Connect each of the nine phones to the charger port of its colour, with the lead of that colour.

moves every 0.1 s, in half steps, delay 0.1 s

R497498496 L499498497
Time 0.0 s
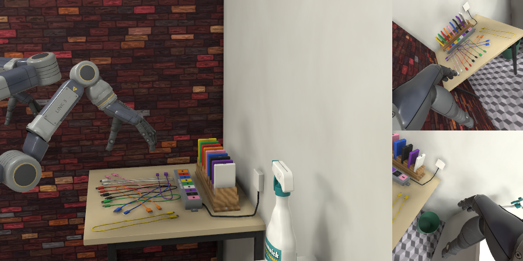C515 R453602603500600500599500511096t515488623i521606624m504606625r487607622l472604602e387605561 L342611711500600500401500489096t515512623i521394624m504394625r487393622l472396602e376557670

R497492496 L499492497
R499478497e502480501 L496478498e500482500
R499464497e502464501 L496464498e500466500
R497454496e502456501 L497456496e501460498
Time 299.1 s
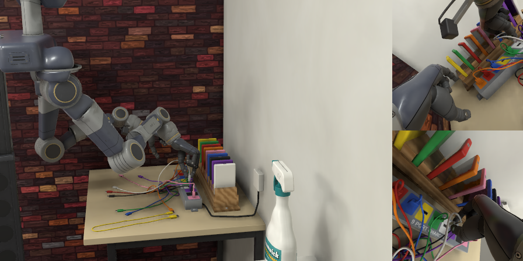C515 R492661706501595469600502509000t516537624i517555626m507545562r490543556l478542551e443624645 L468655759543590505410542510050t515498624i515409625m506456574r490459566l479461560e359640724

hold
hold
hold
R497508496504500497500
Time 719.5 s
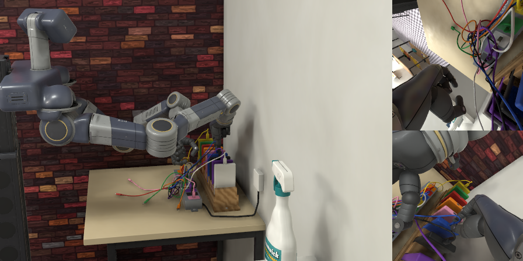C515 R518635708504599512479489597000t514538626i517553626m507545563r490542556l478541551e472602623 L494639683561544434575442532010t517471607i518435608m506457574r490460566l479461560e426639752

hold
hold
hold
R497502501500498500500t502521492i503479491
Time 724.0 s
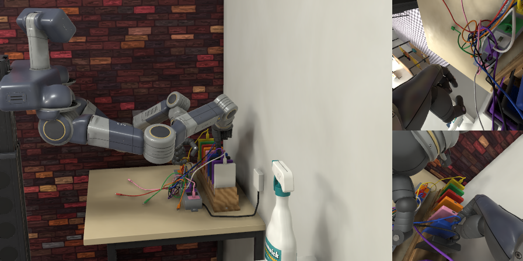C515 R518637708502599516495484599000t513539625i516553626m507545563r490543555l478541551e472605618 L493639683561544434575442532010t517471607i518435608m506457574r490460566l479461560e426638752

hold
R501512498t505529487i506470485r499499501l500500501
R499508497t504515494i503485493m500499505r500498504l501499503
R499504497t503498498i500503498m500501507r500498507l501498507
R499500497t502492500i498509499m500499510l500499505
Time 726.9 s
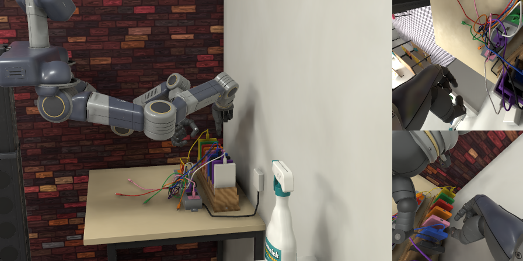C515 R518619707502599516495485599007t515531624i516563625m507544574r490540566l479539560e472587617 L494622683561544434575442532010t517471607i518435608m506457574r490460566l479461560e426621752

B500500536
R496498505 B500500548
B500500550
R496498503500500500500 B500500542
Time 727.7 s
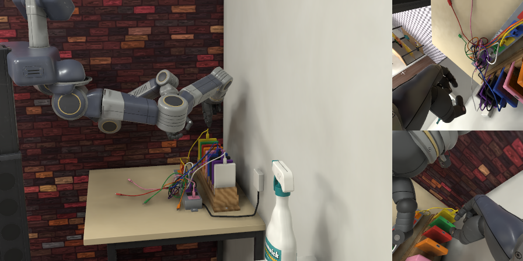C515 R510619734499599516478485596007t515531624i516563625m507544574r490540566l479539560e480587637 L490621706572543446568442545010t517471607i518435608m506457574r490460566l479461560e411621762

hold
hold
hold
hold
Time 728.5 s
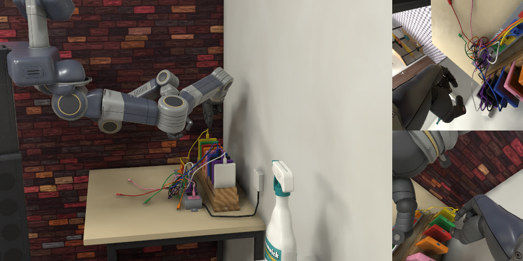C515 R510619733499599516478484596007t515531624i516563625m507544574r490540566l479539560e479587636 L490621705572544446568442544010t517471607i518435608m506457574r490460566l479461560e411621761

Le507518461
Le505516462
Le504510469
hold
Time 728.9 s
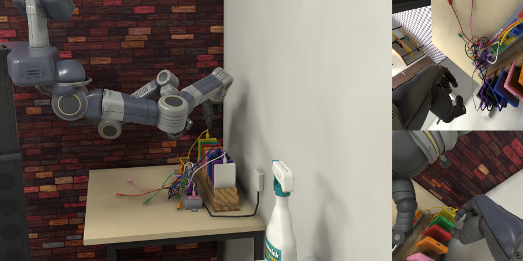C515 R510619733499599516478484596007t515531624i516563625m507544574r490540566l479539560e480587636 L490621705572544446568442545010t517471607i518435608m506457574r490460566l479461560e412625754

hold
hold
Re497514510
Re494530517
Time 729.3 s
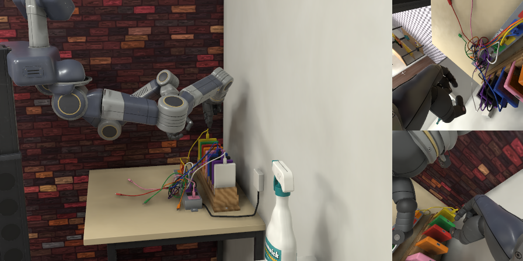C515 R510619733499599516478484596007t515531624i516563625m507544574r490540566l479539560e479587636 L490622705572544446568442545010t517471607i518435608m506457574r490460566l479461560e412626752

Re491536523
Re489536523
Re487536527
Re486534529
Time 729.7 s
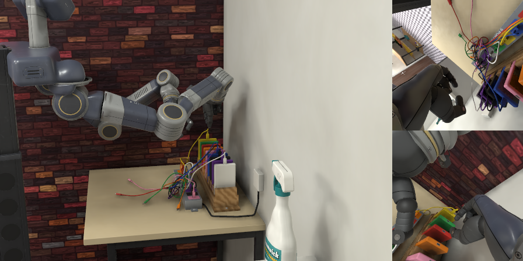C515 R510619733499599516478484596007t515531624i516563625m507544574r490540566l479539560e478594640 L490621705572544446568442544010t517471607i518435608m506457574r490460566l479461560e412626752

Re484532532
Re484528532
Re487520527
hold
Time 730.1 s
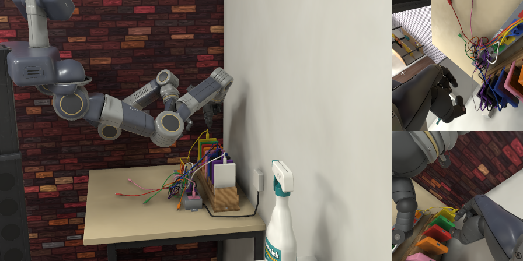C515 R510619733499599516478484596007t515531624i516563625m507544574r490540566l479539560e475601646 L490622705572544446568442544010t517471607i518435608m506457574r490460566l479461560e412626752

hold
hold
R494494480496504503500
R492490456490508506500
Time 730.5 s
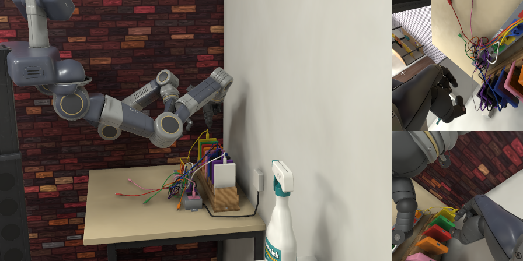C515 R510619733499599516478485596007t515531624i516563625m507544574r490540566l479539560e474603647 L490622705572544446568442545010t517471607i518435608m506457574r490460566l479461560e412626752

R489494426487512509500
R484500404483518512500
R479504390485520513500
R475504390488520512500
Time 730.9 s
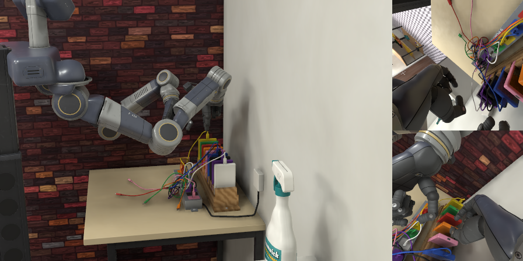C515 R507618716493600506490494599007t515531624i516563625m507544574r490540566l479539560e474606638 L490622705572544446568442544010t517471607i518435608m506457574r490460566l479461560e412626752

R469504394491522509500e480534426
R466500400493522510500
R465496419497520512500
R469494443499514511500
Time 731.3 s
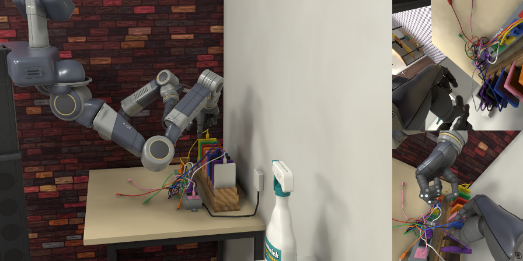C515 R501619693486599502507499600007t515531624i516563625m507544574r490540566l479539560e469614622 L490622705572544446568442544010t517471607i518435608m506457574r490460566l479461560e412626752

R480496473499508506500
hold
hold
hold
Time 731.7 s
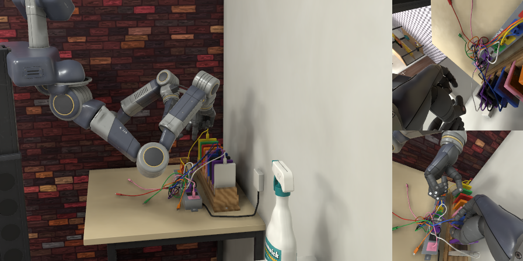C515 R497618688483598503512499599007t515531624i516563625m507544574r490540566l479539560e466618617 L490622705572544446568442544010t517471607i518435608m506457574r490460566l479461560e412626752

L493492501498488504500
R496498498 L488486501494474508500
L484486506489458513500
L479490508488446516500
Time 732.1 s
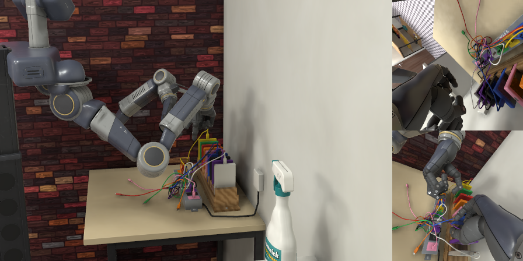C515 R498618688482598503512499599007t515531624i516563625m507544574r490540566l479539560e466618618 L489620706577545454564447555010t517471607i518435608m506457574r490460566l479461560e411627752

L475490510485440517500
L472492513484440519500
L467492518483442521500
L464492520482444520500
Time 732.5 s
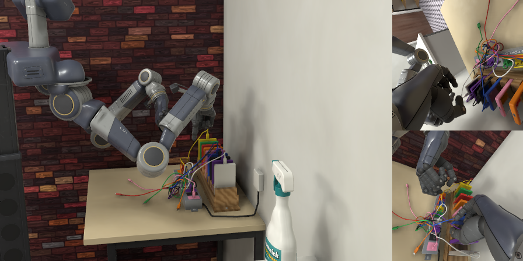C515 R497618688482598503512499599007t515531624i516563625m507544574r490540566l479539560e466618617 L484619709583553485540462583010t517471607i518435608m506457574r490460566l479461560e405633749

L464492520479442521500
L465494519477442520500
L471496515479452516500
L481496511483464512500
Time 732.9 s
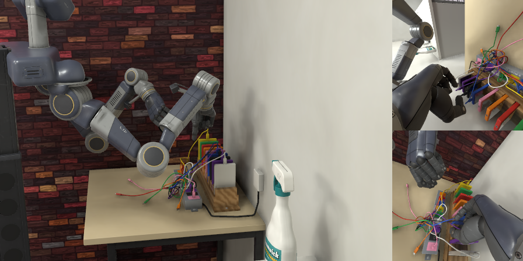C515 R497618688482598503512499599007t515531624i516563625m507544574r490540566l479539560e466618617 L477618715575565510505480598010t517471607i518435608m506457574r490460566l479461560e400637746

L491496505490478506500
hold
hold
hold
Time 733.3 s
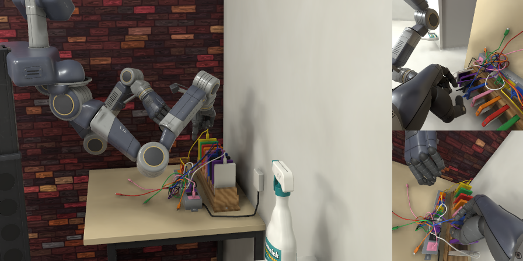C515 R498618688482598503512499599007t515531624i516563625m507544574r490540566l479539560e466618617 L475617716571569515492486599010t517471607i518435608m506457574r490460566l479461560e399639745

R497494501 L497496501
R497482501e502480501 L497482501e500484496
R497464501e500464500 L497464501e500466496
R498452499e502454501 L496452498e503454499
R496446500e505452503 L496448498e507452503
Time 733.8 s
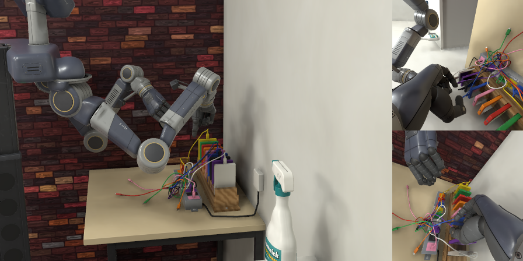C515 R498614688482598503512499599007t515531624i516563625m507544574r490540566l479539560e466613617 L475613716571569515493486599010t517471607i518435608m506457574r490460566l479461560e400635744

R497452501e504454502 L497452501e505456503
R497458501e502458501 L499458502e502458501
R497464501e499462502 L497464501e496462498
R497474501e496468500 L498474499e488470497
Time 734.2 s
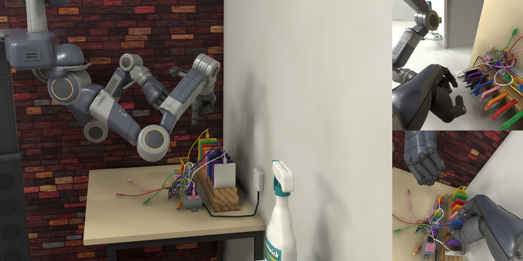C515 R498604688482598503512499599007t515531624i516563625m507544574r490540566l479539560e467604618 L475603716571569515493486599010t517471607i518435608m506457574r490460566l479461560e400625745

hold
L497498501
hold
hold
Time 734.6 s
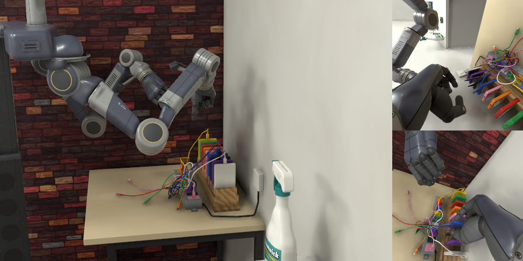C515 R497601688482598503512499599007t515531624i516563625m507544574r490540566l479539560e466600617 L475600716571569515493486599010t517471607i518435608m506457574r490460566l479461560e399621744

hold
R494498499499504502500t500499500i500501500 L496502498500490500500
R494498499496508505500 L496510494497476501500
R492506498490514511500 L496528489494458504500
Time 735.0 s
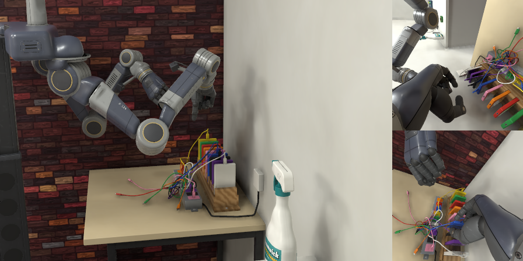C515 R497601688482598503513500599008t515531624i516563625m507544574r490540566l479539560e466600617 L475600716570569517490486598010t517471607i518435608m506457574r490460566l479461560e399621744

R489512499487520514500t500499500 L496544489492442507500
R487518500484522515500 L494554488491436509500
R487522500484522515500 L492558489489436508500
R487524500484522515500e501496494 L487562489488438507500
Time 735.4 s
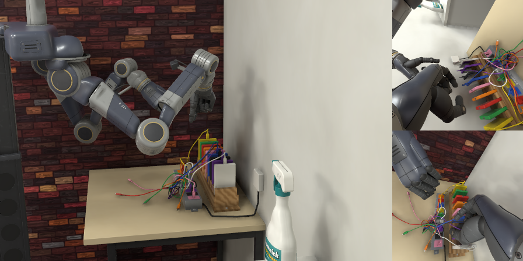C515 R495604687473596497526510596009t515529624i516564625m507544574r490540566l479539560e466600618 L474609714556574538454489588010t517471607i518435608m506457574r490460566l479461560e393626738

R484524501484522515500e502492486 L483562490487438505500
R482526500485522513500e501496489 L477564491485438504500
R482528500487522514500 L475566492484438501500
R482530500487524514500 L469566494483438499500
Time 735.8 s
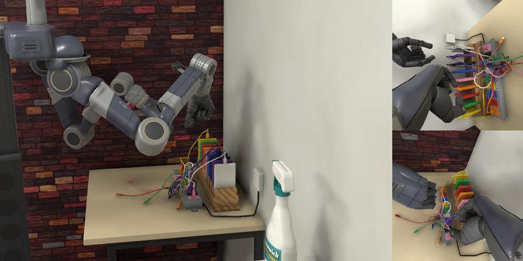C515 R492609687461592491539525588009t515529624i516564625m507544574r490540566l479539560e466599616 L470624713531581550419494559010t517471607i518435608m506457574r490460566l479461560e385629732

R482532500485524513500e495504496 L465566494482438496500
R480532499485522513500e499496488 L459566494483440494500
R480532499488522512500e495502491 L454564494484440492500
R478534500488524512500e490512497 L449562496483440490500
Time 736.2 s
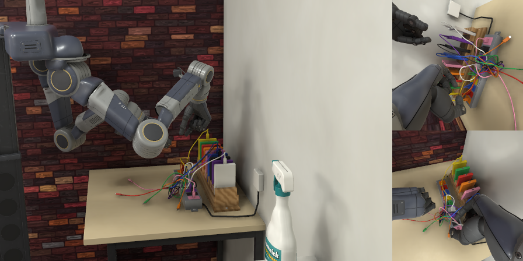C515 R488616687450586490551539577009t515529624i516564625m507544574r490540566l479539560e465601615 L462639711509587549401501517010t517471607i518435608m506457574r490460566l479461560e377632730

R478536500488524512500 L444560496484440488500
R478536500486524511500 L440556496485440486500
R478536500486524511500 L437552497483440485500
R475538501488524512500 L435550498481440484500
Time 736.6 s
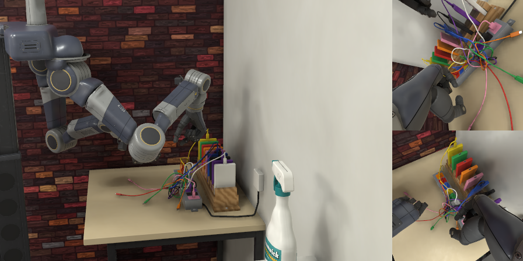C515 R484624687441580492560550563009t515529624i516564625m507544574r490540566l479539560e462604615 L450652709497592539404509472010t517471607i518435608m506457574r490460566l479461560e369633729

R476538500488526512500 L432548499481440484500
R476538500488526512500 L432544499482440482500
R475538501488524512500 L432540499480440482500
R475536501487526509500 L432538499481442480500
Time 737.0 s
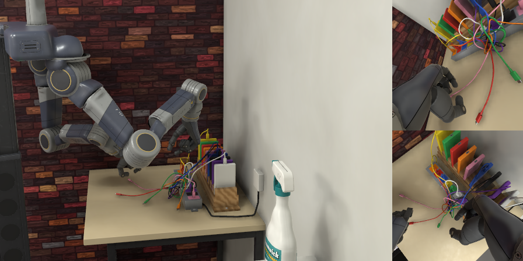C515 R479632687432574497565561545009t515529624i516564625m507544574r490540566l479539560e458609616 L436663708495597524428513432010t517471607i518435608m506457574r490460566l479461560e362633730

R478534500487526509500 L436536500483444481500
R482526500489520508500 L451532501487454485500
R487516500493516505500 L469528501491468491500
R493508501 L487516500495482496500
